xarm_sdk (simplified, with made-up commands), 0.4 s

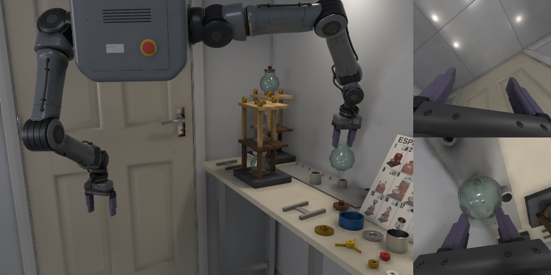R 282 -728 986, 26 4 -97, -17 98 0, 49. L 199 215 746, 0 0 -100, 34 94 0, 94. Base. Camera -1199 -258 1357, 97 4 -22, 3 -100 -2
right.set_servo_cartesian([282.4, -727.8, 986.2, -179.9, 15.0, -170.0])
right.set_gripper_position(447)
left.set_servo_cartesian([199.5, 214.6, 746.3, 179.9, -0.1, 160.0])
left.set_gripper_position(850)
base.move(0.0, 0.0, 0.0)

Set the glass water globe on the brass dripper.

right.set_servo_cartesian([297.4, -681.7, 1071.4, -180.1, 15.1, -170.0])
right.set_gripper_position(356)
left.set_servo_cartesian([199.7, 214.8, 746.4, 179.9, -0.1, 160.0])
